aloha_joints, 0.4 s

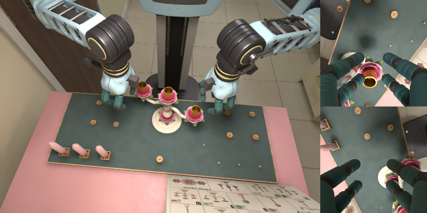R joints 94 33 -84 89 -88 104 75, 500 -146 224, -4 -9 -100, -94 33 1, 37, tips 19 -26 131, 19 27 131, -19 27 131, -19 -26 131. L joints 89 34 -78 95 89 -100 -93, 489 118 211, 1 -1 -100, 90 45 0, 26, tips 19 21 131, 19 -21 131, -19 -21 131, -19 21 131. Torso joints 687. Base. Camera 783 -6 696, -48 -5 -87, -9 100 -1
[1.545, 0.595, -1.364, 1.657, 1.560, -1.754, -1.621, 0.23, 0.019, 0.021, 0.131, 0.019, -0.021, 0.131, -0.019, -0.021, 0.131, -0.019, 0.021, 0.131, 1.647, 0.567, -1.459, 1.545, -1.531, 1.822, 1.316, 0.33, 0.019, -0.026, 0.131, 0.019, 0.027, 0.131, -0.019, 0.027, 0.131, -0.019, -0.026, 0.131, 0.687, 0.000, 0.000, 0.000]

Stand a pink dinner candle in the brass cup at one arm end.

[1.467, 0.948, -1.394, 1.878, 1.537, -1.676, -1.758, 0.23, 0.019, 0.021, 0.131, 0.019, -0.021, 0.131, -0.019, -0.022, 0.131, -0.019, 0.021, 0.131, 1.628, 0.427, -1.583, 1.130, -1.713, 1.767, 0.733, 0.33, 0.019, -0.027, 0.131, 0.019, 0.027, 0.131, -0.019, 0.027, 0.131, -0.019, -0.026, 0.131, 0.684, 0.000, 0.000, 0.000]
